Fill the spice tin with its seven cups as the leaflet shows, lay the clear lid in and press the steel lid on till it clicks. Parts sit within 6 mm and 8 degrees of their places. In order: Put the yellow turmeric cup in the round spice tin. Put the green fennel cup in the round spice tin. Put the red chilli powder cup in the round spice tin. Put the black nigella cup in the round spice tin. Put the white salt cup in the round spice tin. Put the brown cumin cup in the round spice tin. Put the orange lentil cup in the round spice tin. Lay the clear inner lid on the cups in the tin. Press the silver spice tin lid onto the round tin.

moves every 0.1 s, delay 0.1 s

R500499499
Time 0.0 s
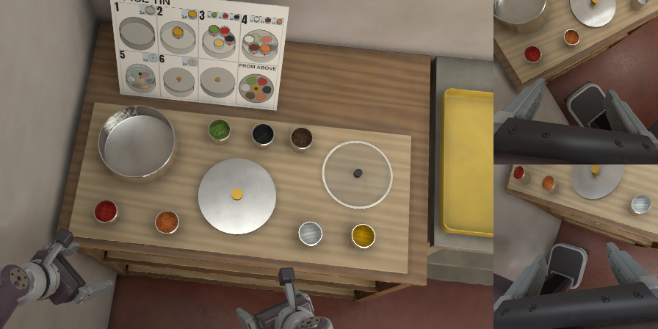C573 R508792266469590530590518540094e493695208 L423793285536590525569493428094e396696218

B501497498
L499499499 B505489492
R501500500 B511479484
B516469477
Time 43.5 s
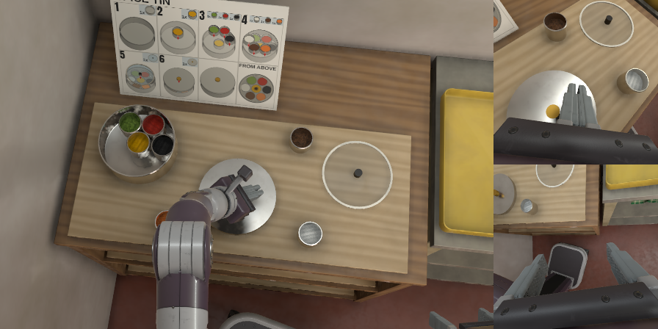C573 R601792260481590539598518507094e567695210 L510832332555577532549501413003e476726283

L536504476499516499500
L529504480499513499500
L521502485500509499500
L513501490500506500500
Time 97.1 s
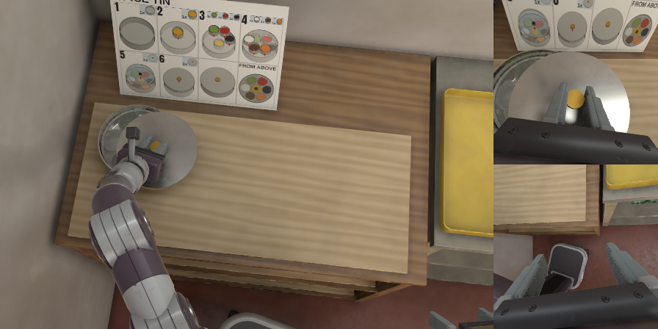C573 R601792260481590539598518507094e568694210 L447829364523571567595500468027e450730290

L490499504
L496499501
hold
L500498499
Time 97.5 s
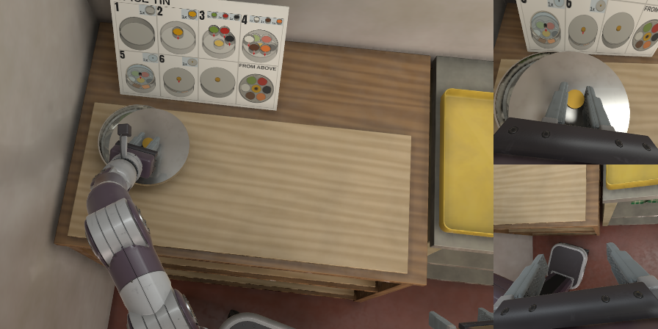C573 R601792260481590539598518507094e568694210 L444830366521570568596500471027e448731291

L500498499
hold
hold
hold
L501498498
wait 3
L496499502
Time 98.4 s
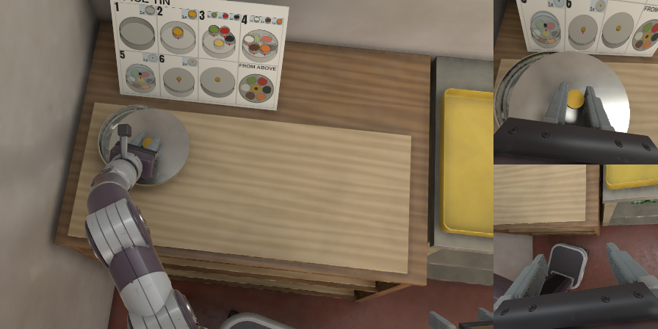C573 R601792260481590539598518507094e568694210 L444830366521570568596500471027e448731291

L492499504
L489499505
L486499507
L486500507
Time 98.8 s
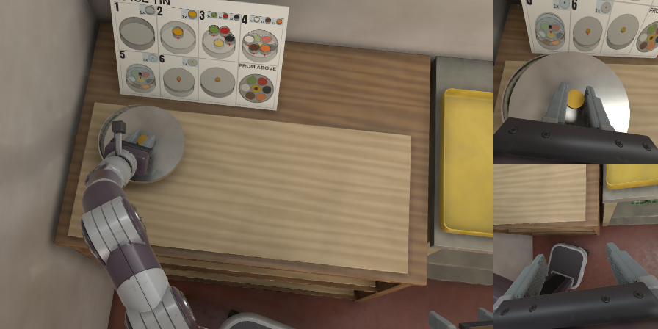C573 R601792260481590539598518507094e568694210 L440830368521570568596500471027e446732292

L488500506
L491499504
L494500502
L498503501
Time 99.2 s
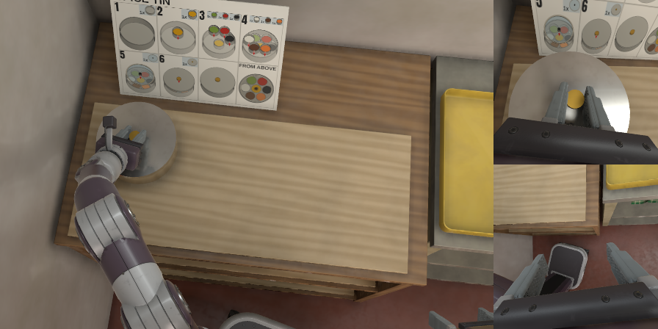C573 R601792260481590539598518507094e568694210 L435831371521570568596500471027e443735294

L500506499
L501504499
hold
L500499499
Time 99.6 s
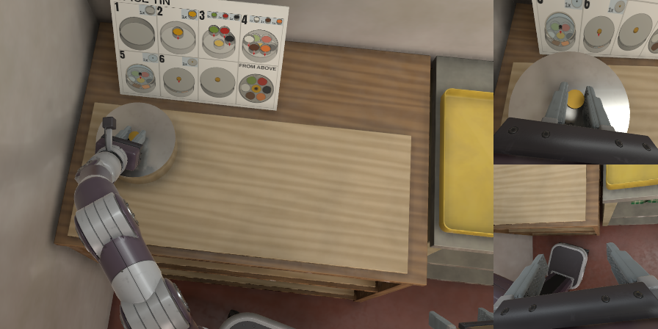C573 R601792260481590539598518507094e568694210 L435833372521570568596500471027e442737295

L500500498
L501501498
hold
L500500498
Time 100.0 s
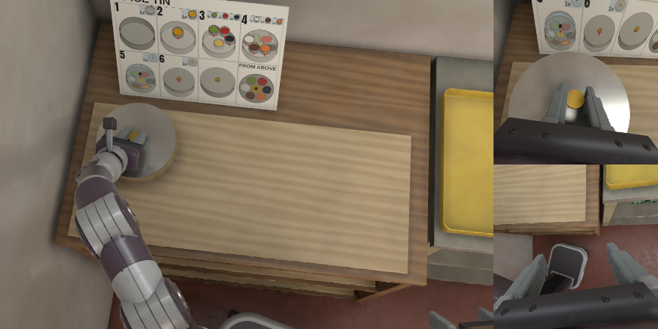C573 R601792260481590539598518507094e568694210 L435834371521570568596500471027e442737295

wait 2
L500502499
L500504499
L500506499
L500507499
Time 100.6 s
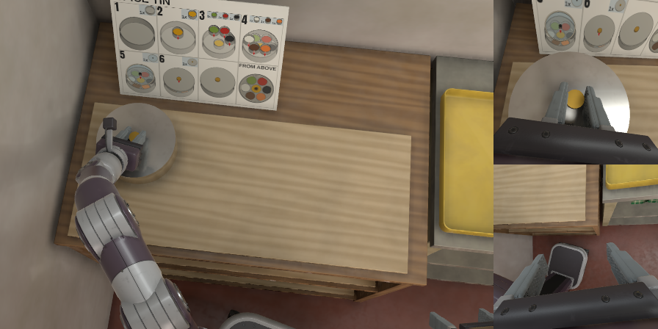C573 R601792260481590539598518507094e568694210 L435834371521570568596500471027e442738295

L500508499
L500509499
hold
hold
L500504498
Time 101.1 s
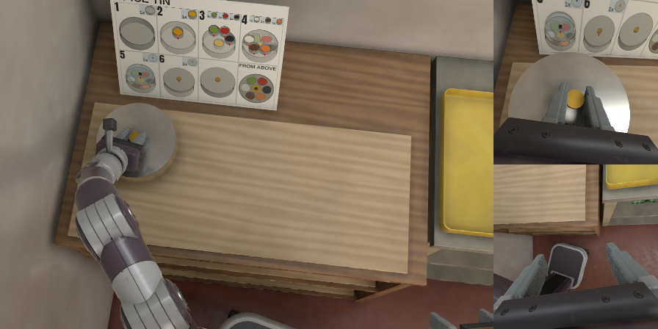C573 R601792259481590539598518507094e568694210 L435834372521569569596500471027e442738295

L500499498
L500498498
L500497498
hold
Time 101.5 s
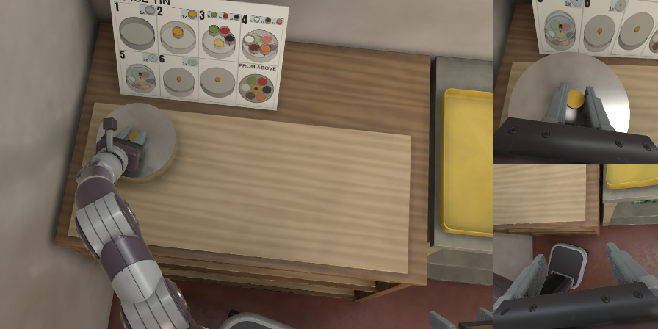C573 R601792260481590539598518507094e568695210 L435834372521570568596500471027e442738295

hold
hold
L501499499499500500540
L501499499499500500540
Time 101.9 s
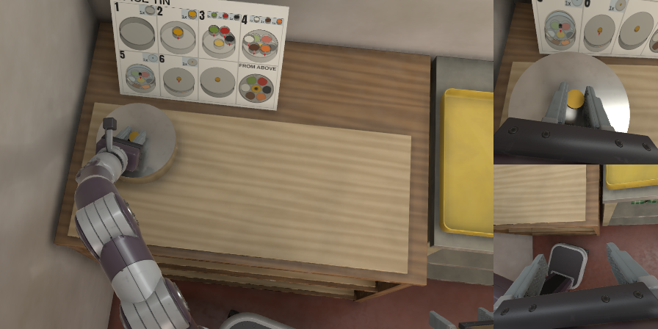C573 R601792260481590539598518507094e568694210 L435834372521570568596500471032e442738295

L501499498500500500523
hold
hold
L501496497
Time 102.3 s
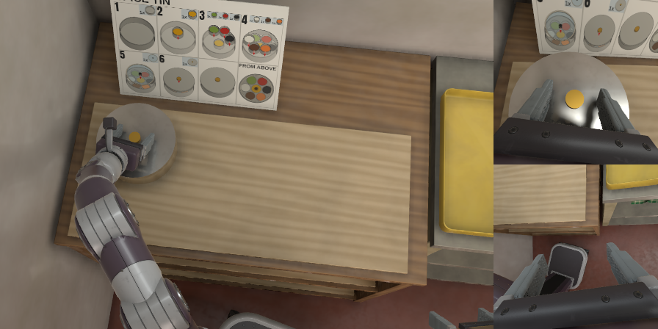C573 R601792260481590539598518507094e568694210 L435834371521570568596500471070e442737295

L501491494500500500524
L502484488
L503477482
L504471475
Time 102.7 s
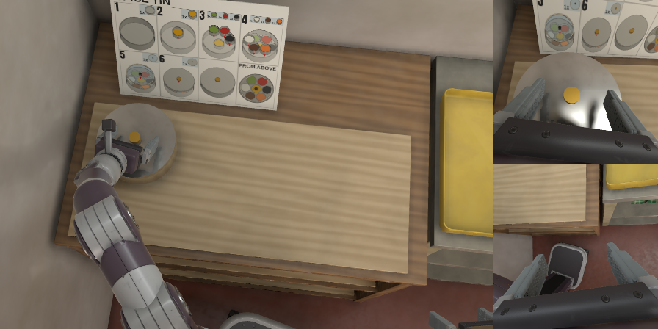C573 R601792260481590539598518507094e568694210 L435829368520570568596500471094e443734293

L505469470
L506470468
L505475470
L504480475
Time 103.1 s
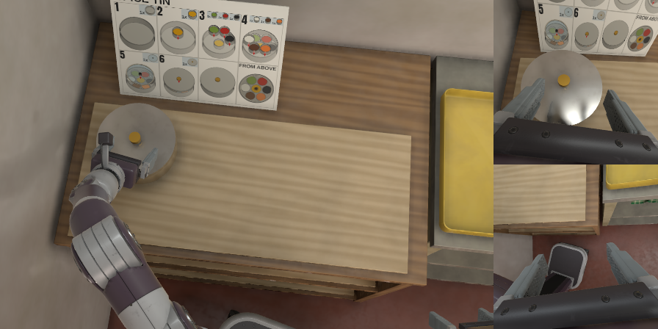C573 R601792260481590539598518507094e568694210 L437816356520570569596500472094e446721282

L504485481
L503490487
L502494492
L501497496
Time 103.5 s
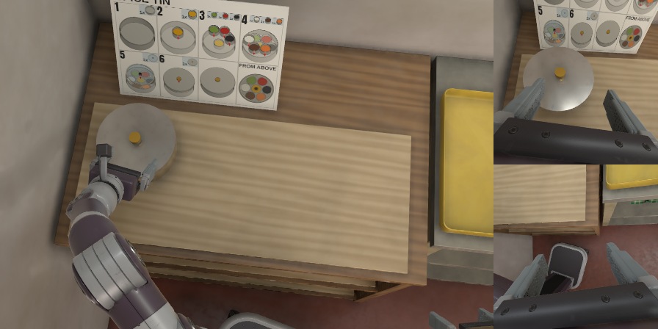C573 R601792260481590539598518507094e568694210 L438811348520570568596500472094e449715274

hold
hold
hold
hold
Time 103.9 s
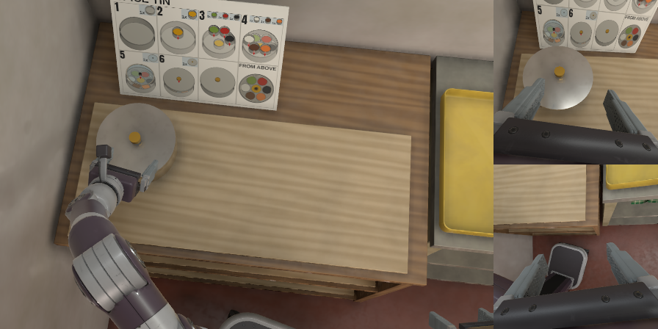C573 R601792260481590539598518507094e568694210 L438810348521570568596500471094e450714274

hold
hold
hold
hold
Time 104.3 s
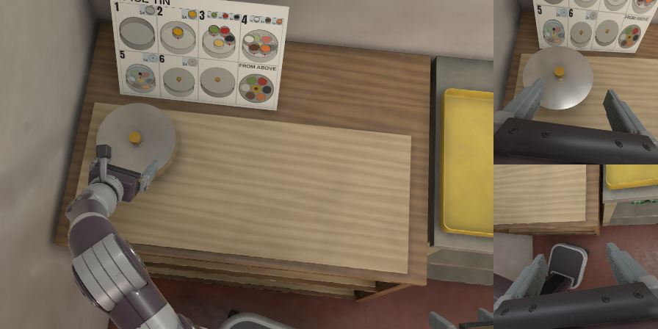C573 R601792260481590539598518507094e568694210 L438810348521570568596500471094e449714274

hold
hold
hold
hold
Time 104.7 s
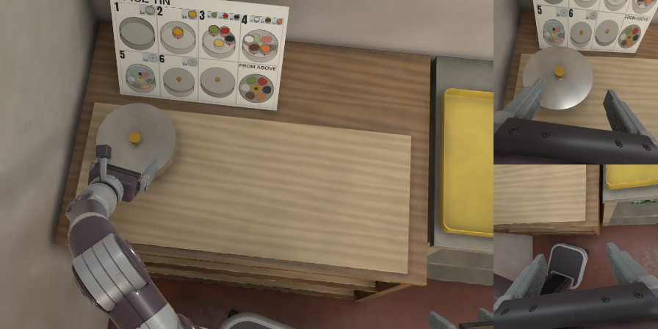C573 R601792260481590539598518507094e568694210 L438810348521570568596500471094e449714274

done
